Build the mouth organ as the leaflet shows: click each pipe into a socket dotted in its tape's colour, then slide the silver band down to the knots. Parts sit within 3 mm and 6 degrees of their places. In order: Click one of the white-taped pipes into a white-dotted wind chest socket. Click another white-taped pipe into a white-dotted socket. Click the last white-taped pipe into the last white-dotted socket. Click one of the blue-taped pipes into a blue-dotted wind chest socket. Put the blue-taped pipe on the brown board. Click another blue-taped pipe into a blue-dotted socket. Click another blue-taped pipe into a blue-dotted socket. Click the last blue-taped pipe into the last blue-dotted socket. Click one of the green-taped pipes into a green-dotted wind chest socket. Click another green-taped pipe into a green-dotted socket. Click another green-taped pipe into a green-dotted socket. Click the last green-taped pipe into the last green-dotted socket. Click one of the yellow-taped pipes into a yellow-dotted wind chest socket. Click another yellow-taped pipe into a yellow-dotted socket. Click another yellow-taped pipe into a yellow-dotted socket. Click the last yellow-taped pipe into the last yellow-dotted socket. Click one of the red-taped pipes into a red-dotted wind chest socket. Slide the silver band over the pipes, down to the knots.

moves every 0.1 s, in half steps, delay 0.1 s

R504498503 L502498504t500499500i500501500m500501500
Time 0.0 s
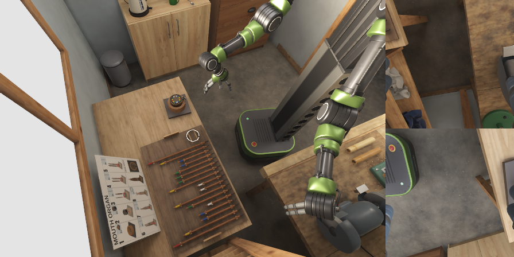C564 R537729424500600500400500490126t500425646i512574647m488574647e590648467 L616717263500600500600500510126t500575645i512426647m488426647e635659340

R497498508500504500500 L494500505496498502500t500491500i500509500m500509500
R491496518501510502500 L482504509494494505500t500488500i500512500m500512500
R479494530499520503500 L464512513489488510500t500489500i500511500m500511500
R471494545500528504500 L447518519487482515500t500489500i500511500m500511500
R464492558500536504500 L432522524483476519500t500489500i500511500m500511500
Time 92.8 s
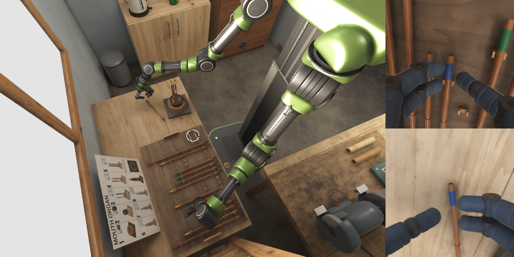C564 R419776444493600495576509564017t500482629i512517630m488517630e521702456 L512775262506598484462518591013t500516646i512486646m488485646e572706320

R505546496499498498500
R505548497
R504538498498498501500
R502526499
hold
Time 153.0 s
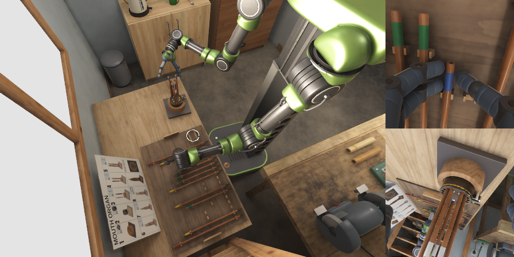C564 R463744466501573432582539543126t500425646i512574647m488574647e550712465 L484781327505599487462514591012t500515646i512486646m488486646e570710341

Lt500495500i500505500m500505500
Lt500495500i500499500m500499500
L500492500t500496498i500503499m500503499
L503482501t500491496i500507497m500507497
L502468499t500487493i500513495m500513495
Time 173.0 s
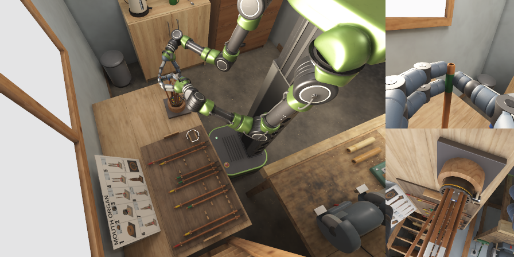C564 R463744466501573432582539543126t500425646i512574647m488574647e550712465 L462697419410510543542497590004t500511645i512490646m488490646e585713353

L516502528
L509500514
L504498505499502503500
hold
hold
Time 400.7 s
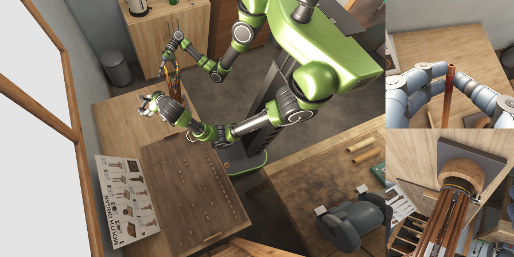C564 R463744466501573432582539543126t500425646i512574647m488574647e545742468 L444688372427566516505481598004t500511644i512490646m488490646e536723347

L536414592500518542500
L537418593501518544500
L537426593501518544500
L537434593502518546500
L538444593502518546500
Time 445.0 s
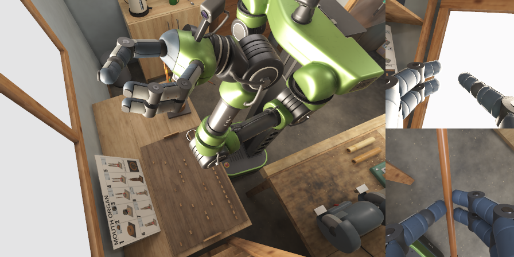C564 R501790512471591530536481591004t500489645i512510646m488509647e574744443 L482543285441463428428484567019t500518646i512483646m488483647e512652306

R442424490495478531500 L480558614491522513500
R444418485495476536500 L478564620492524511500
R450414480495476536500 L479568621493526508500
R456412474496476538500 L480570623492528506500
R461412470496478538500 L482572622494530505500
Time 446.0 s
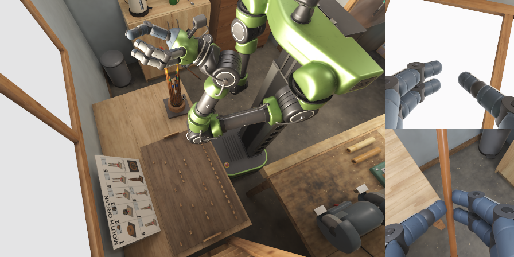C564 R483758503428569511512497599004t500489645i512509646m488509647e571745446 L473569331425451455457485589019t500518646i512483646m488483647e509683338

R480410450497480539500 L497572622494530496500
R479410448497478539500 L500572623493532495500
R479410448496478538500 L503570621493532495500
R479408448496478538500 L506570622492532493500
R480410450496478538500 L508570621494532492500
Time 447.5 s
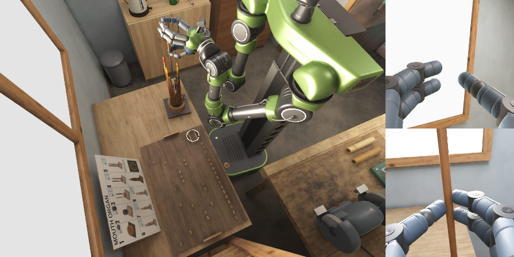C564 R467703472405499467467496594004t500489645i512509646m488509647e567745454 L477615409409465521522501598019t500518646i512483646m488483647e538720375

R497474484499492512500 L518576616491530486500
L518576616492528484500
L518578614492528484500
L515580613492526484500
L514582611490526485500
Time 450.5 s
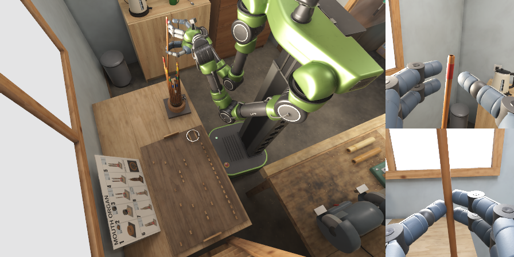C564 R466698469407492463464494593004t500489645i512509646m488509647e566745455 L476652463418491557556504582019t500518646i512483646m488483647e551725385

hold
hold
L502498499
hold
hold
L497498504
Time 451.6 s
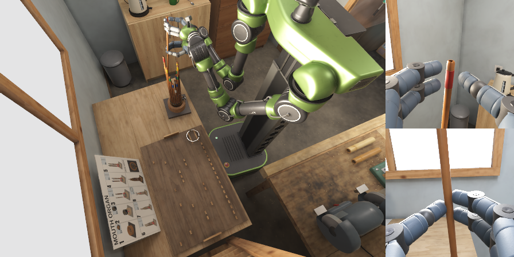C564 R466698469407492463464494593004t500489645i512509646m488509647e566745455 L471652467418491557556504582019t500518646i512483646m488483647e549723387

L497498504
hold
L502498499
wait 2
Lt500494500i500505500m500506500
hold
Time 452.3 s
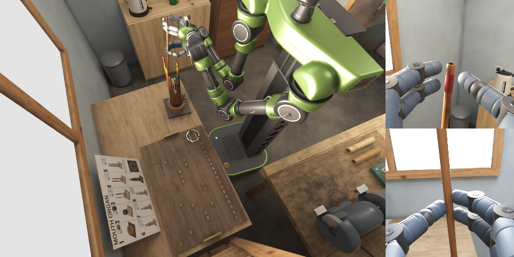C564 R466698469407492463464494593004t500489645i512509646m488509647e566745455 L471651467418491557556504582018t500518646i512483646m488483647e549723387

Lt500494499i500505500m500506499
Lt500494500i500505500m500506500
Lt500494500i500505500m500505500
Lt500495500i500505500m500505500
Lt500495500i500505500m500505500
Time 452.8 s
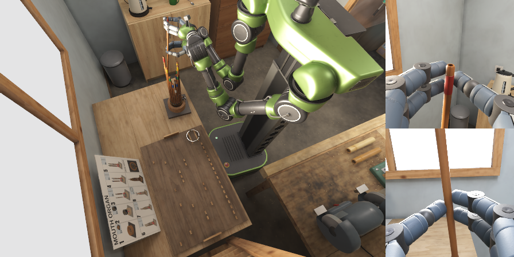C564 R466698469407492463464494593004t500489645i512509646m488509647e566745455 L471651467418491557556504582003t500510646i512490647m488491647e549723387

Lt500498499i500501500m500502499
Lt500494497i500503498m500505498
Lt500489494i500507496m500508496
Lt500487493i500509495m500510495
hold
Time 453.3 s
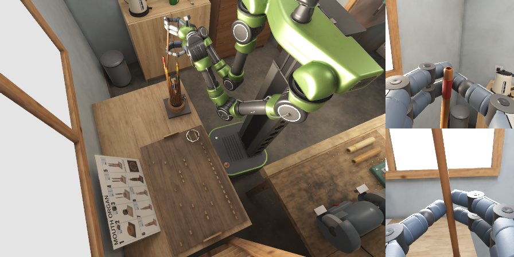C564 R466698469407492463464494593004t500489645i512509646m488510647e566745455 L471651467418491557556504582000t500503644i512495645m488496646e549723387

Li500508497m500509496
Lt500490495
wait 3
Lm500509496
hold
hold
Lt500492496i500506497m500507497
Lt500502499i500498499m500499499
Lt500512502i500490501m500490501
Lt500515502i500488502m500487501
Lt500513502
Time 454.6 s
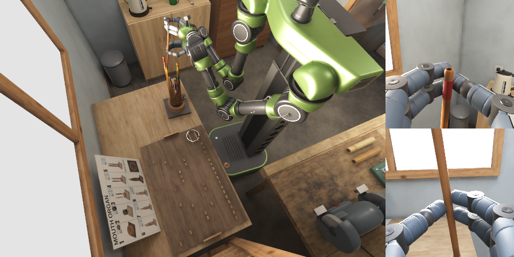C564 R466698469407492463464494593004t500489645i512509646m488509647e566745455 L471651467418491557556504582005t500511645i512489646m488489646e549723387

Li500494501
hold
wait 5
L505500497501500502500
L508500494502500504500
L513500489503500507500
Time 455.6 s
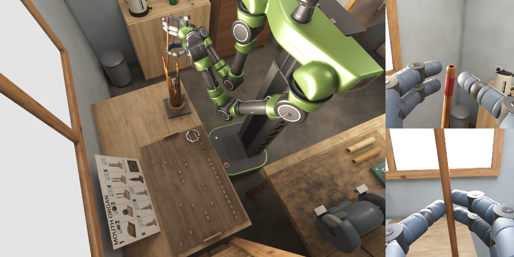C564 R466698469407492463464494593004t500489645i512509646m488509647e566745455 L471651467418490557556504582018t500518645i512483647m488483647e549723387

L514500489506500508500
L515502486506500508500
L514500489506500508500
L513502489505500506500
hold
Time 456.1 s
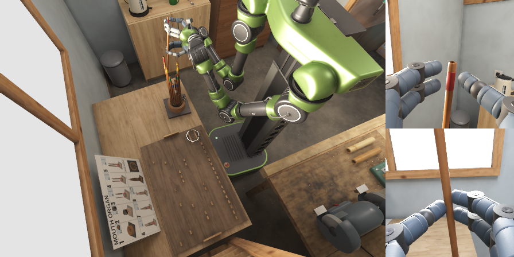C564 R466698469407492463464494593004t500489645i512509646m488509647e566745455 L473652465419485556556504583018t500518645i512483647m488483647e551726385

hold
hold
hold
hold
L502496499499500498500
L499496503498500496500
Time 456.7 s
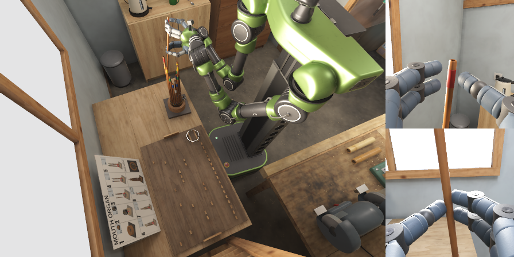C564 R466698469407492463464494593004t500489645i512509646m488509647e566745455 L473652465419483556556504583018t500518645i512483647m488483647e552727384

L497494504
L498496505496500497500
hold
hold
L502498499499500498500
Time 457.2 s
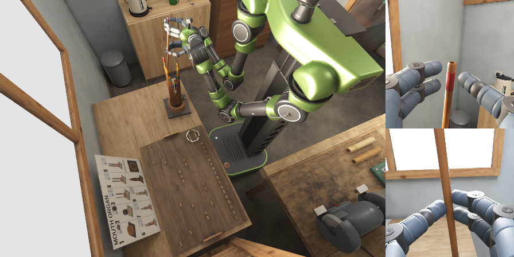C564 R466698469407492463464494593004t500489645i512509646m488509647e566745455 L472652466419485556556504583018t500518645i512483647m488483647e551725385

hold
hold
L504498498
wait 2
Lt500495500i500505500m500505500
hold
Lt500495500i500505500m500505500
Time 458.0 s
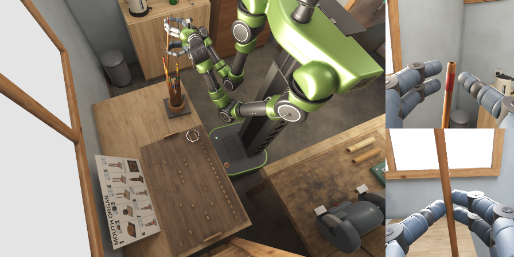C564 R466698469407492463464494593004t500489645i512509646m488509647e566745455 L472652466419486556556504583014t500516645i512485647m488485647e551725385

Lt500495500i500506500m500505500
Lt500495500i500505500m500505500
Lt500499500i500506500m500505500
Lt500497499i500503499m500502499
Lt500494497i500504498m500504498
Lm500503498
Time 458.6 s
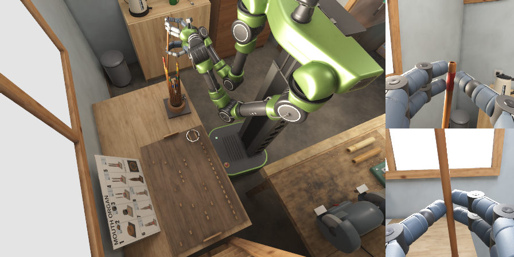C564 R466698469407492463464494593004t500489645i512509646m488509647e566745455 L472652466419486556556504583006t500513646i512490648m488490647e551725385

Lt500492497i500505498m500505498
Li500506498
Ri500491496m500487494
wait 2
Lt500490496i500509496m500508497
Lt500485493i500513494m500512495
Lt500484493m500513495
hold
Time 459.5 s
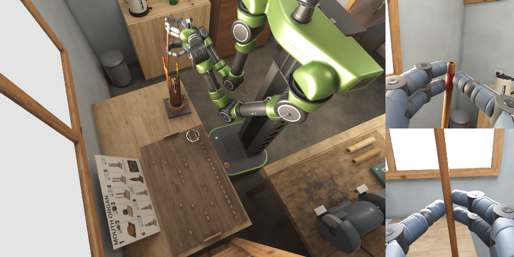C564 R466698469407492463464494593004t500488645i512509646m488509647e566745455 L472652466419486556556504583004t500511645i512490647m488490647e551725385

hold
Rt500506498i500495499m500494498
Rt500501500i500499500m500499500
Rt500499500i500501500m500502500
Rt500498500i500503500m500503500
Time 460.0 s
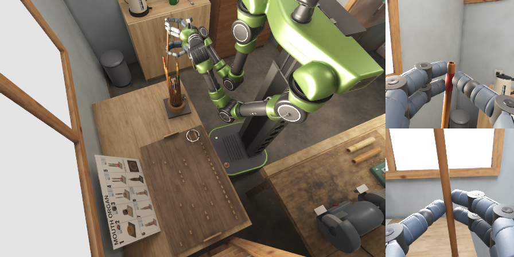C564 R466698469407492463464494593006t500487646i512510646m488510647e566745455 L472652466419486556556504583004t500511645i512490647m488490647e551725385

Rt500497499i500504499m500504499
Rt500492500i500509500m500509500
Rt500484500i500516500m500516500
Rt500483500i500519501m500519500
Rt500487500
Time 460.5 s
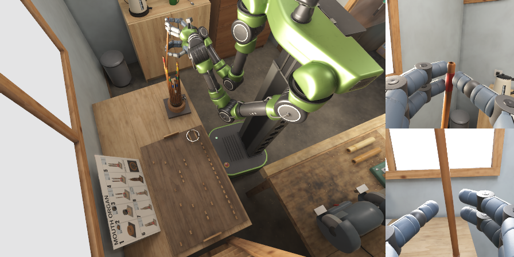C564 R466698469407492463464494593035t500472645i512525646m488525647e566745455 L472652466419486556556504583004t500511645i512490647m488490647e551725385

hold
Rm500503500
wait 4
R504498498
R508498498
R514498502
R529500510
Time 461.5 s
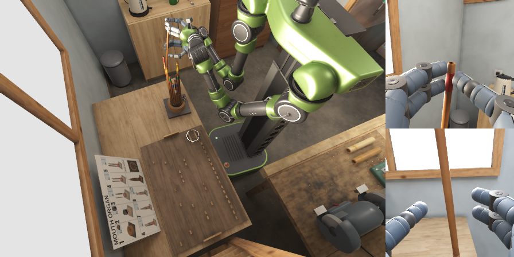C564 R467698469407492463464494593050t500466645i512533647m488533647e566745454 L472652466419486556556504583004t500511645i512490647m488490647e551725385

R547502519
R562502528
R573504531
R570504530
R561504524
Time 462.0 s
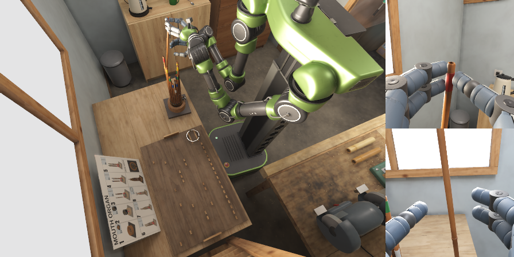C564 R477699474407492463464494593050t500466645i512533647m488533647e568745451 L472652466419486556556504582004t500511645i512490647m488490647e551725385

R544502517
hold
hold
hold
hold
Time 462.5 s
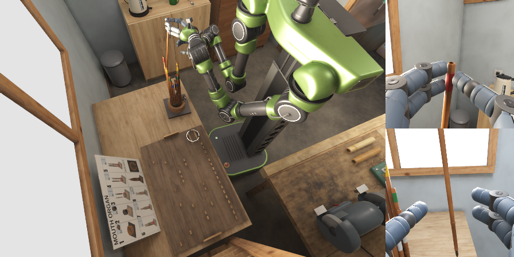C564 R484700477407492463464494593050t500466645i512533647m488533647e569745450 L472652466419486556556504583004t500511645i512490647m488490647e551725385

R494502514498500496500t500496500i500504500m500504500 L508500494
R483508528498500492500t500488500i500513500m500513500 L512502488
R472518538493500481500t500480500i500521500m500520500 L519506480499500498500
R466530539489500472500t500475500i500526500m500525500 L525510474
R461538534484502463500t500476500i500527499m500527499 L533512466498502496500t500486494m500513494
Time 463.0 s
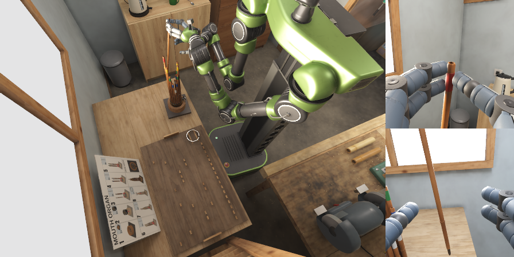C564 R480703482407499463463500593088t500447646i512552647m488552647e565745455 L475653463418487556556504582004t500511645i512490647m488490647e552727384

R462544527482504458500t500480500i500522499m500522499 L538514459498502496500
R464546522482504453500 L543514455497502495500
R468550518481504451500t500492500m500506500 L544514454497502495500
R471548514481504451500 L544514454499504494500
R474548510481504451500 L544516454499504494500
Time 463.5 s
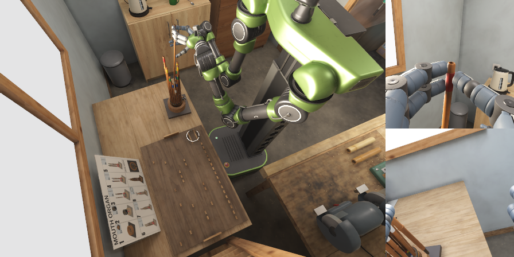C564 R472713487410523463469524592126t500425646i512574646m488574646e561745461 L482656455419491558558503581004t500511645i512490647m488490647e557731378

R476546510482504453500 L543516452497504495500
R478546506482504453500 L541516451497502493500
R481544502482506453500 L540516449497502493500
R484542499481506451500 L538518450497502493500
R486540498481508451500 L535518449497502495500
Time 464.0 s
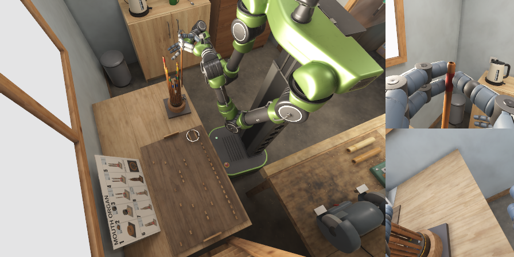C564 R467723488420547461483544588126t500424646i512574646m488574647e557744466 L490660445420496560560502580004t500511645i512490647m488490647e561735372

R488538497479508452500 L532520447497502495500
R490536494480508454500 L524520448
R492536493480508454500 L516520450
R493532490482508453500 L504520458
R494530487482508453500 L494516465
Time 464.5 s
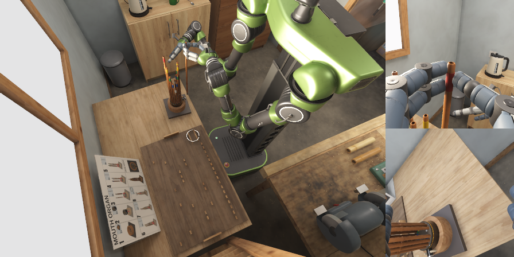C564 R465732487437565457505559581126t500424646i512574646m488574647e554744468 L494664435420498561560502580004t500511645i512490647m488490647e566739366

R495528485482508453500 L488514475
R495526485482508453500 L484512481
R497524484482510453500 L486508489
R498522481482510453500 L488506493
R498520477482512453500
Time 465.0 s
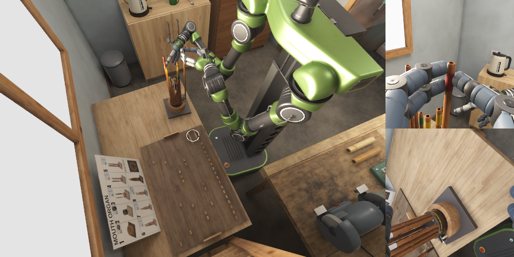C564 R464738484458576450530563571126t500424646i512574646m488574647e550743470 L490667432420498560560502580004t500511645i512490647m488490647e567739363

R497516475482512453500 L498500496
R498514472482512453500
R498512472482512453500
R499512470482512453500
R497510466483514455500
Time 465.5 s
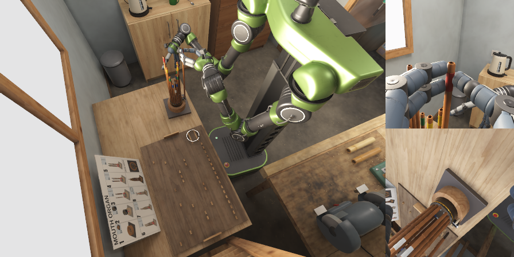C564 R464741479477579443554559561126t500424646i512574646m488574647e547742471 L490667432420498560560502580004t500511645i512490647m488490647e567739363

R495508462483514455500
R495506458483516455500
R497506457484514459500
R497506457485512465500
R500506458490510474500
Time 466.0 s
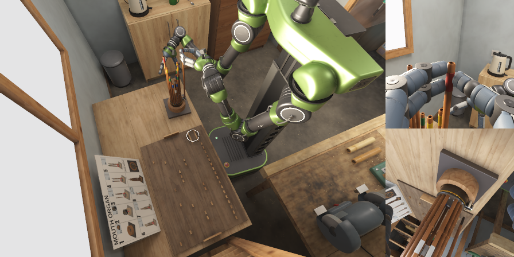C564 R463743471497575434577544547126t500424646i512574646m488574647e544742470 L490667432420498560560502580004t500511645i512490647m488490647e567739363

R501508462493508481500
R504506471
hold
hold
hold
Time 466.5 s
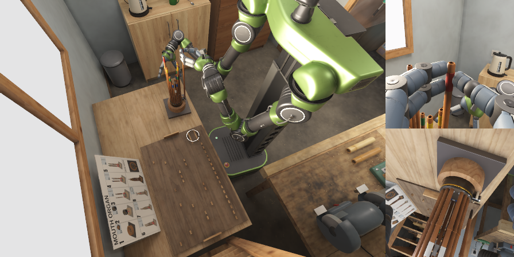C564 R463744465501573432582538543126t500424646i512574646m488574647e545742468 L490667432420498560560502580004t500511645i512490647m488490647e567739363

hold
L492500502
L484500503
L476502505
L474502506
L477502507
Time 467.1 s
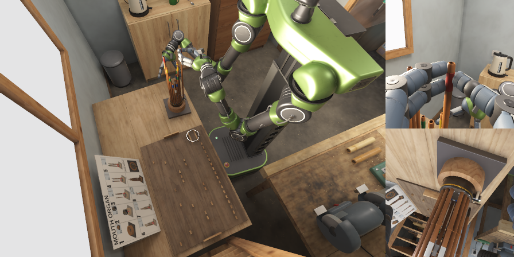C564 R463744465501573432582538543126t500424646i512574646m488574647e545742468 L486667433420498561560502580004t500511645i512490647m488490647e565739364

L485500505
L492502502
L497504499
hold
L504502498
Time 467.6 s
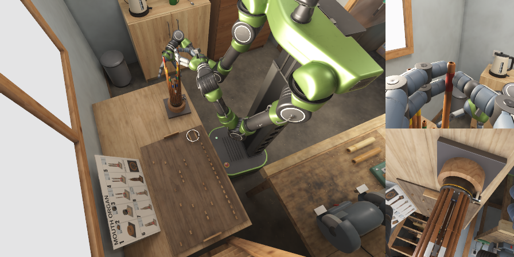C564 R463744465501573432582538543126t500424646i512574646m488574647e545742468 L484668434420498560560502580004t500511645i512490647m488490647e564738364

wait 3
L502500499
L502502499
L502506499
L504508498
hold
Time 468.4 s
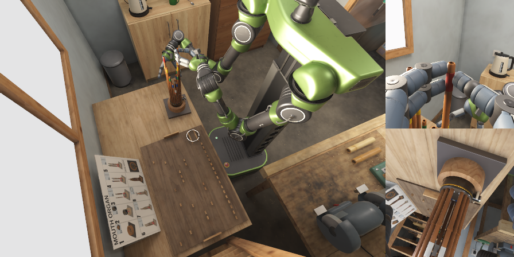C564 R463744466501573432582538543126t500424646i512574646m488574647e545742468 L484669434420498560560502580004t500511645i512490647m488490647e565739364

hold
hold
hold
L501510497502500499500
L498518496
L497528495
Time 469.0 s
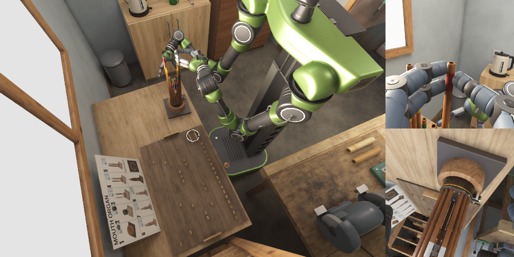C564 R463744466501573432582538543126t500424646i512574646m488574647e545742468 L484670434420498560560501580004t500511645i512490647m488490647e565739363

L495528494501500497500
L495524494
L498516496
L501508497502500499500
hold
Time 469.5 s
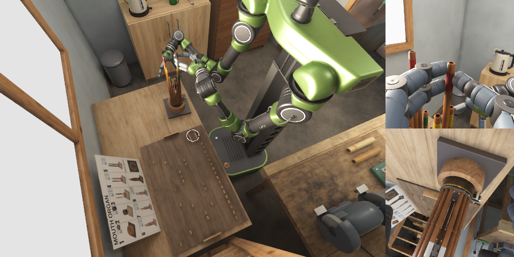C564 R463744465501573432582538543126t500424646i512574646m488574647e545742468 L482675433420499561561500580004t500511645i512490647m488490647e569740361

hold
R502498499
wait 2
Lt500493497i500507497m500507497
L502498499t500499500i500501500m500501500
Lt500502500i500498500m500499500
L502492499497500499500t500503500i500497500m500497500
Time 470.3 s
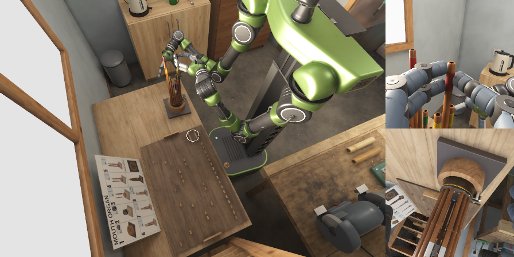C564 R463744466501573432582538543126t500424646i512574646m488574647e545742468 L482676433420499560560499580006t500512646i512489647m488489647e569740361

L502474499489502487500t500503499i500496499m500496499
L501454502481502476500t500505500i500494500m500494500
L499438503474500466500t500504500
L499438503470500461500i500497500m500497500
L503444507469500459500
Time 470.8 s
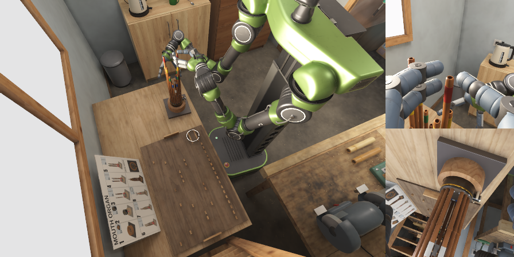C564 R463744466501573432582538543126t500424646i512574646m488574647e545742468 L482669434422515560561500579017t500518645i512483647m488483647e553732368

L508454512469500459500
L514470515476500469500
L516486514
L514500511492498493500
L512510505
